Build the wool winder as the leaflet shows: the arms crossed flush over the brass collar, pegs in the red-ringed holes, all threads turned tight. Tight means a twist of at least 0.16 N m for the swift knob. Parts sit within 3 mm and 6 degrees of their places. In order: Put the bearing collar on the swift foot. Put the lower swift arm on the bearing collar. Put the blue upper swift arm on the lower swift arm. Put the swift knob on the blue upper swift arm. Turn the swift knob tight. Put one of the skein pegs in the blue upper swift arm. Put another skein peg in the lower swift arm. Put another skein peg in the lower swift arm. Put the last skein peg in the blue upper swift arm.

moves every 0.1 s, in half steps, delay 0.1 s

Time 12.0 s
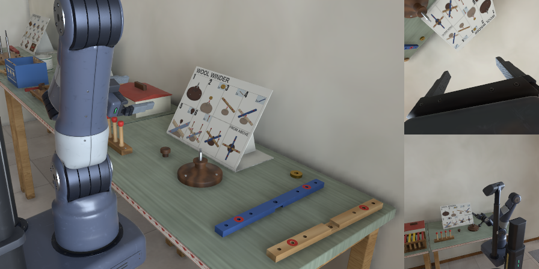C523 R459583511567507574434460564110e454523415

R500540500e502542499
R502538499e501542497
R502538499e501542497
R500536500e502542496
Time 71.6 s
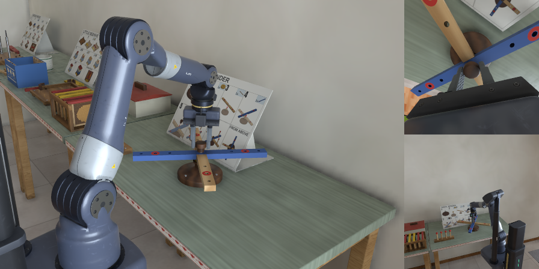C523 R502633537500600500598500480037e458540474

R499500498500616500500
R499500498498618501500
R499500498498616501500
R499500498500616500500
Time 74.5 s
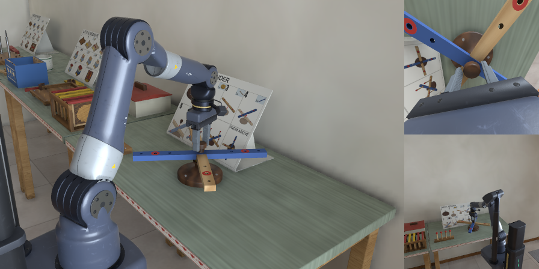C523 R502633537500600500457500410047e458540475

R499498498500384500500
R501498497500382500500
R499498498501382502500
R499498498501384502500
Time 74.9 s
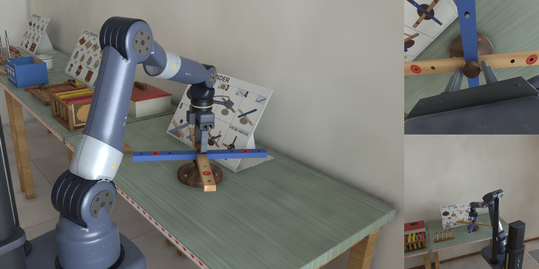C523 R502633537501600500543500410047e458540474

R502500499500384500500
R502500499500384500500
R499500498500384500500
R499498498500384500500
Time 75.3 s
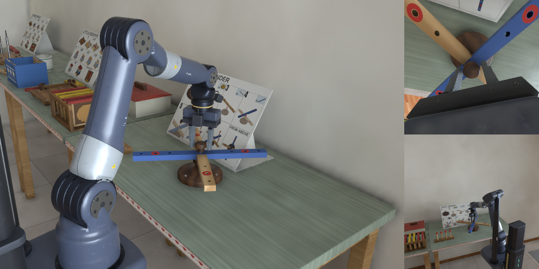C523 R502633537500600500599500487047e458540474

R499498498500386500500
R499498498501382502500
R501500497501382502500
R501500497502386499500
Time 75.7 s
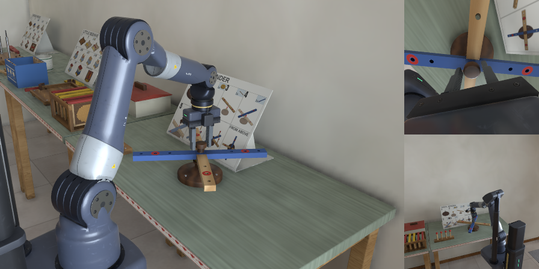C523 R502633537500600500573500568047e458540474

R499500498502384499500
R500498500500384500500
R502498499501384502500
R499498498501388502500
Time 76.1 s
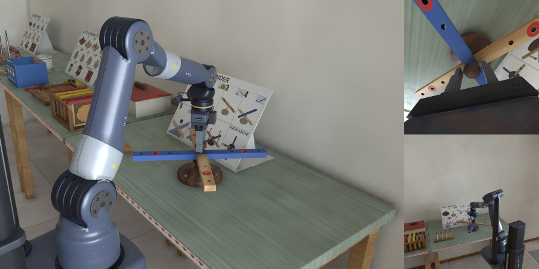C523 R502633537500600500505500600047e458540474

R499498498502396499500
R499500498502416499484
R501500497500452500500
hold
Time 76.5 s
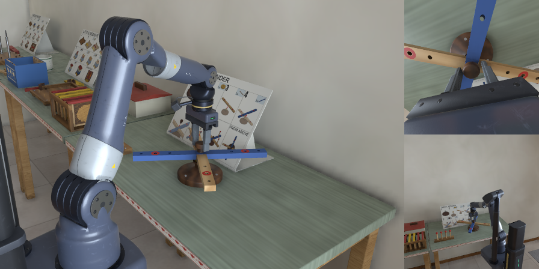C523 R502633537500600500432500574038e458540474

hold
hold
hold
R500498500500534500500
R500498500500570500500
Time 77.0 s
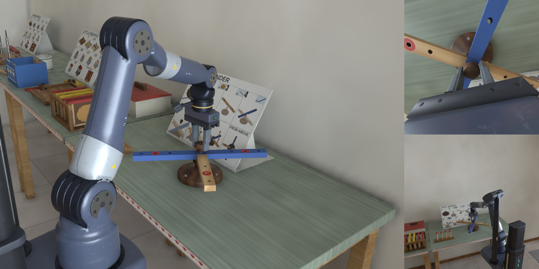C523 R502633536500600500433500574036e458540474

R500498500500594500500
R502498499500610500500
R502498499500616500500
R502498499499616498500
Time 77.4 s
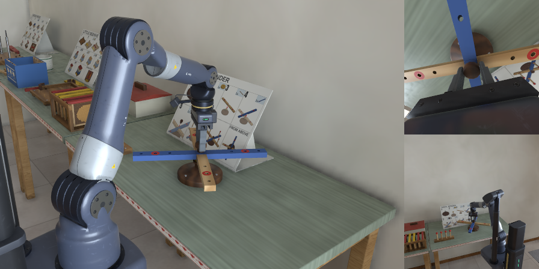C523 R502633537500600500490500599036e458540474

R501498497499616498500
R501498497500614500500
R501498497498614501500
R501498497498618501500
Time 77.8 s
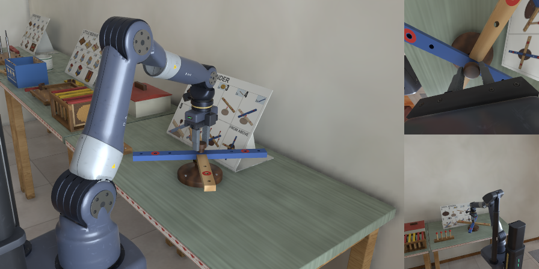C523 R502633537500600500570500572036e458540474

R501498497498618501500
R501498497498616501500
R500498496498618501500
R498498497500618500500
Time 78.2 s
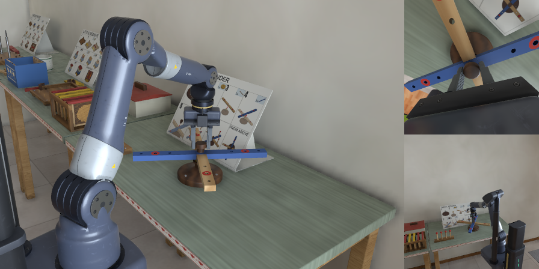C523 R502633537500600500600500492036e458540474

R498498497500616500500
R498498497498618501500
R498498497498618501500
R498498497500618500500
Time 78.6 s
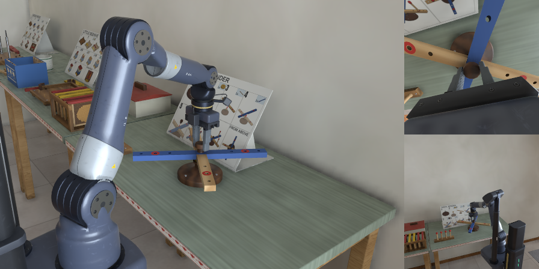C523 R502633537500600500547500412036e458540474

R499498498500616500500
R499498498498616501500
R497498499498616501500
R497498499497618499500
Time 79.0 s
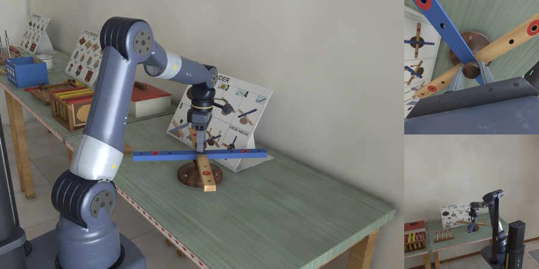C523 R502633537500600500473500404036e458540474

R497498499500614500500
R497498499500614500500
R497498499500616500500
R500498500500616500500
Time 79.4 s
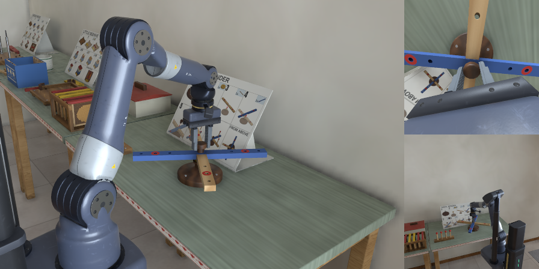C523 R502633536500600500408500460036e458540474

R500498500500602500500
R500498500500582500510
R500498500500546500500
R499500498500518500500
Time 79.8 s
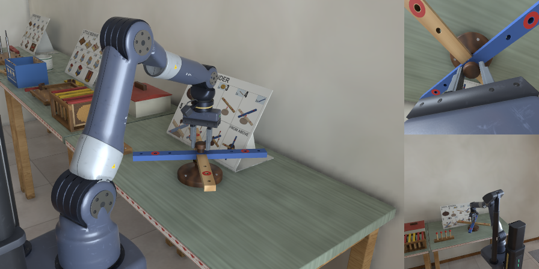C523 R502633537500600500406500534041e458540474

R499500498
hold
hold
R499500498500466500500
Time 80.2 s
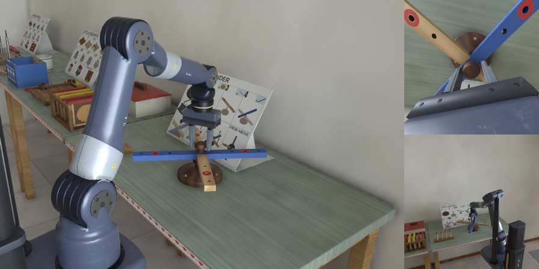C523 R502633537500600500409500541046e458540474

R499500498500430500500
R501498497500406500500
R501498497502390499500
R499498498503386501500
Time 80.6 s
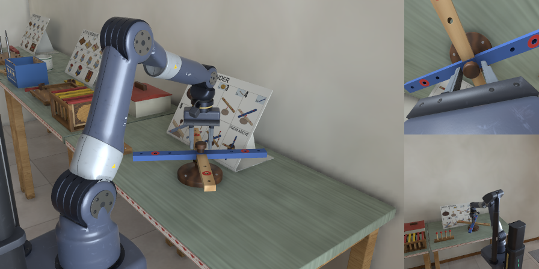C523 R502633537500600500403500477046e458540474

R499500498501384502500
R502500499500384500500
R502498499500386500500
R499498498500384500500
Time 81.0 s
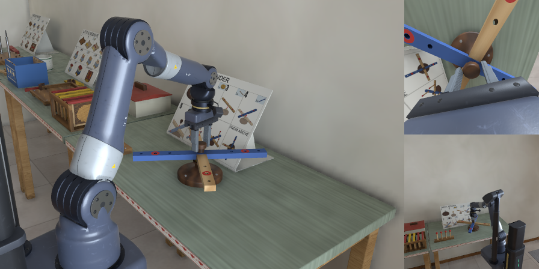C523 R502634537500600500446500416046e458540474

R499500498501386502500
R499498498501384502500
R502498499500384500500
R499498498502386499500
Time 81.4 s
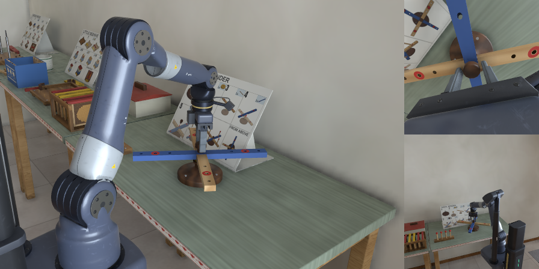C523 R502633537500600500539500408046e458540475

R499500498501386502500
R501500497500400500500
R502500499500418500481
R499498498500454500500
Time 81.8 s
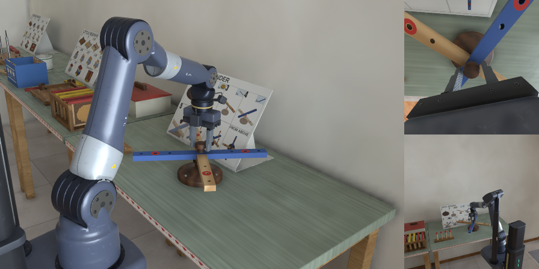C523 R502633537500600500592500460044e458540475

R499498498500484500500
hold
hold
hold
R499498498500526500500
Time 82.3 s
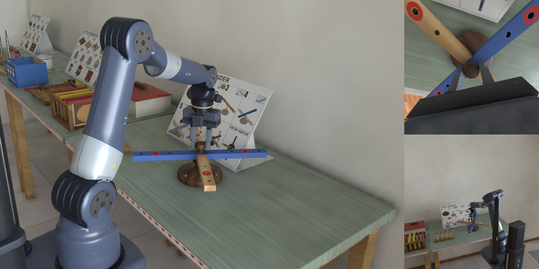C523 R502633537500600500594500467036e458540475

R499498498500552500500
R499498498500560500500
R499498498500562500500
R499498498500560500500
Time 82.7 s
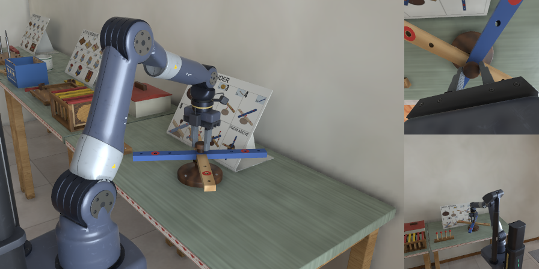C523 R502633537500600500576500435036e458540474

R499498498500560500500
R499498498500560500500
R499498498500560500500
R499498498500560500500
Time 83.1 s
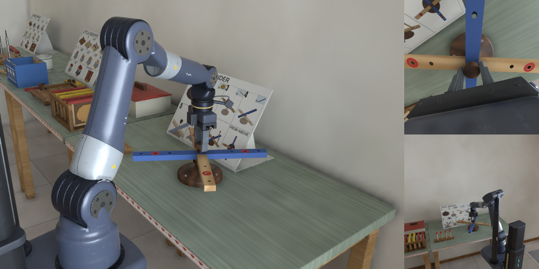C523 R502633537500600500534500406036e458540474

R499498498500560500500
R499498498500560500500
R499498498498560501500
R499498498498560501500
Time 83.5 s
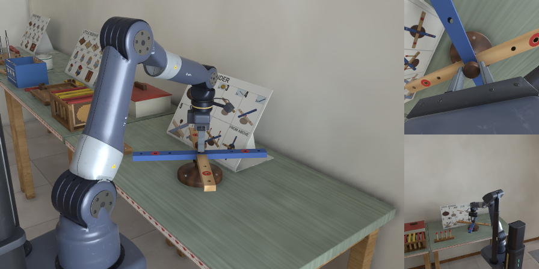C523 R502634537500600500489500401036e458540474

R499498498499560498500
R499498498499560498500
R499498498498560501500
R499498498498562501500
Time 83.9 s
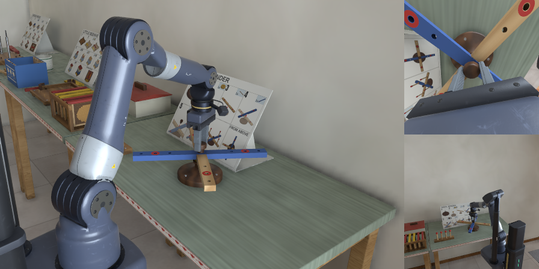C523 R502634537501600500451500413036e458540474

R499498498500560500500
R499498498500562500500
R499498498500498500500
hold
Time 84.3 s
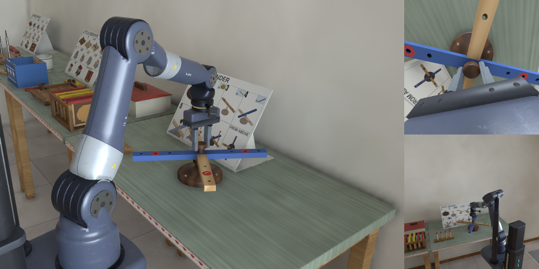C523 R502634537500600500425500433037e458540474

hold
hold
hold
R499498498500498500516
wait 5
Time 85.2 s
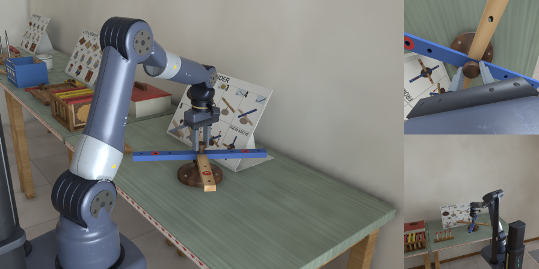C523 R502633537501600500429500429044e458540474

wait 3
R501500497
hold
hold
R498488501
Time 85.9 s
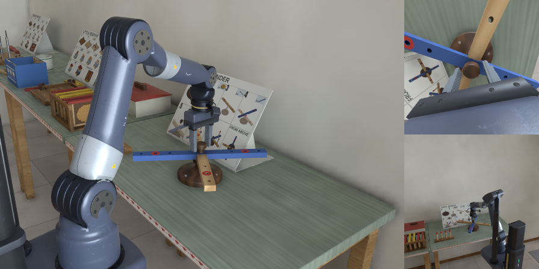C523 R502634537501600500430500429052e458540474

R495472503500496500500
R478456510499482498500
R460448518497466495500
R444454527495452491500
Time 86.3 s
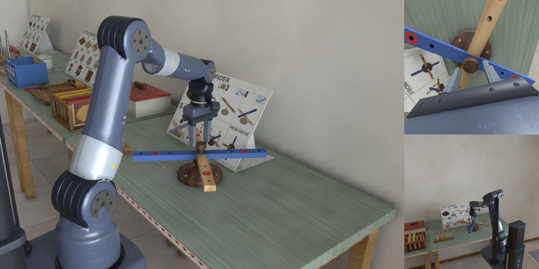C523 R499627538502600499436500423052e454538473

R438468533495442491500
R437480536495436491500
R439488535497436490500
R443494533499438489500
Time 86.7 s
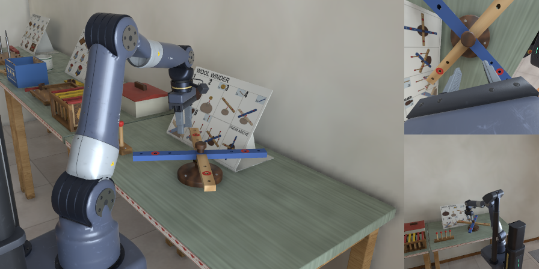C523 R486621546510599498476500403052e448537474

R444496532500438488490
R445498533501436490500
R447498532503436489500
R447500532506438490500
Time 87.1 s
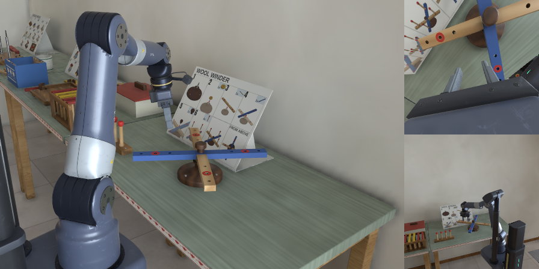C523 R474620554518598504524500403042e443537473

R445502533506438490500
R444504534507436492500
R444504534507436492500
R444504534508438493500
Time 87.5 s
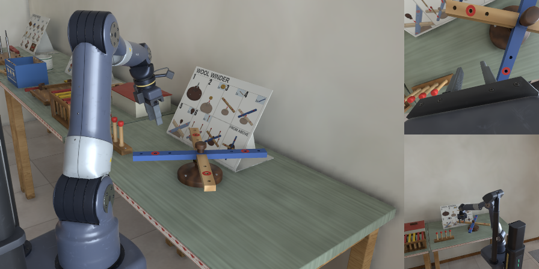C523 R463621561521596516562500422042e440536473

R440506536510438494500
R436508537511438496500
R432508539510436497500
R427510542511438499500
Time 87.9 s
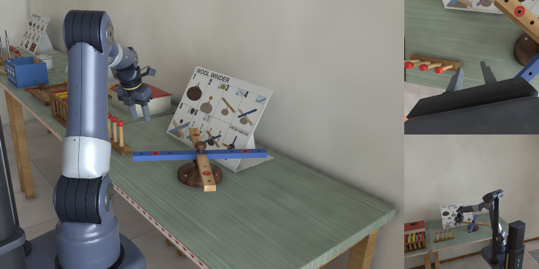C523 R447623570513594533593500464042e437537474

R424514544512442500500
R434514538509458500500
R450514529504476500500
R469512518503488501500
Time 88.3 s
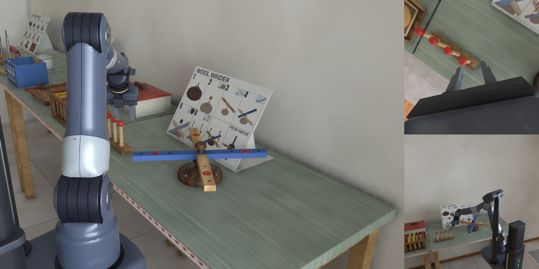C523 R434625578501591541600499499042e435538478

R484510509
hold
hold
R502498499
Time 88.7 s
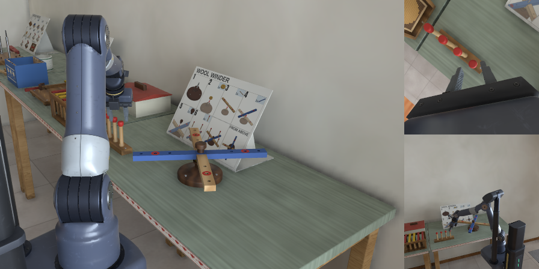C523 R429628581499591542600500504042e434539481

hold
hold
R504502502
R508508507
R509518508
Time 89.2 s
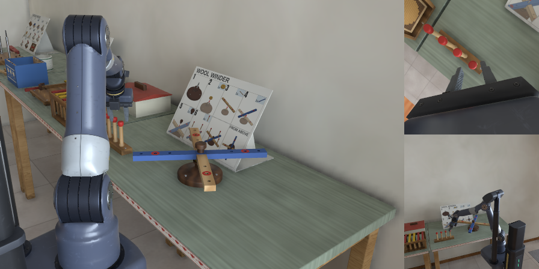C523 R430628582499591542600500504042e434540482

R505524509500500500494
R501522506
R502516503
R502508499
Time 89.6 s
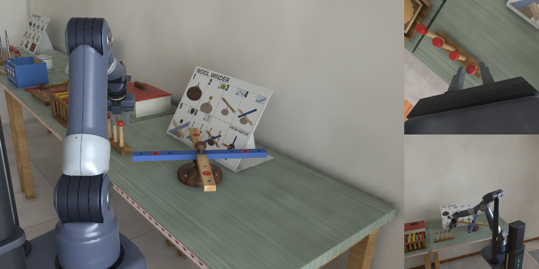C523 R430633584499591541600500504036e434541485

hold
hold
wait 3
R500498500500500500473
hold
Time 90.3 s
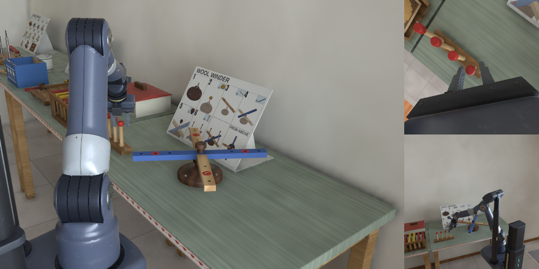C523 R430634584499591542600500504036e434542485

hold
hold
hold
hold
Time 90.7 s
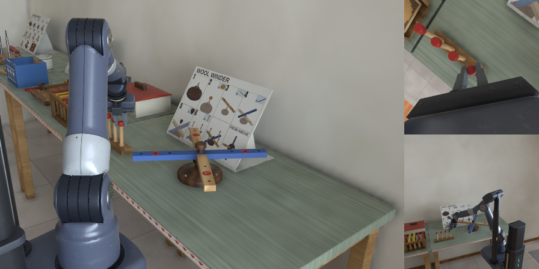C523 R430634584499591541600499504020e434542485

R501492497
R501480497
R501464497
R501454497
R510442497
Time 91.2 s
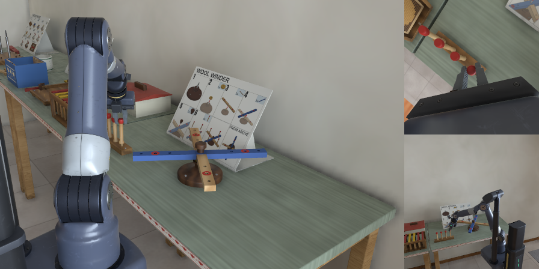C523 R430630584499591541600500504020e434541484

R525434491501502502500
R554430478501510502500
R589438466500518500500
R615452455500524500500
